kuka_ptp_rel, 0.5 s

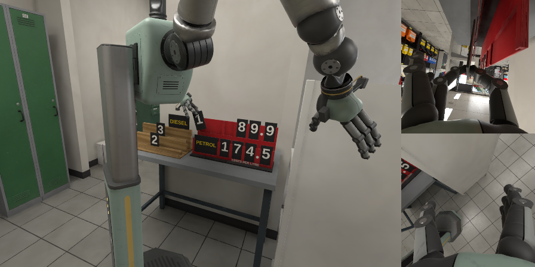R joints 16 141 -68 126 7 16 -158, 354 -562 383, 58 8 -81, 0 -100 -10, 126, tips 0 -75 145, 23 74 147, 0 74 147, -23 74 147. L joints 58 101 -87 124 -23 23 -31, 408 312 285, 38 -69 -62, 85 52 -7, 0, tips 0 9 144, 23 -86 142, 0 -6 146, -23 -78 145. Torso joints 892. Base. Camera -239 -831 529, 49 82 -28, 86 -50 4

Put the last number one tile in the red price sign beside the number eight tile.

R: PTP_REL {A1 0.04, A2 0.03, A3 -0.07, A4 0.02, A5 0.03, A6 0.03, A7 -0.03}
L: PTP_REL {A1 7.75, A2 -15.40, A3 12.82, A4 -2.40, A5 -17.10, A6 -7.46, A7 14.42}
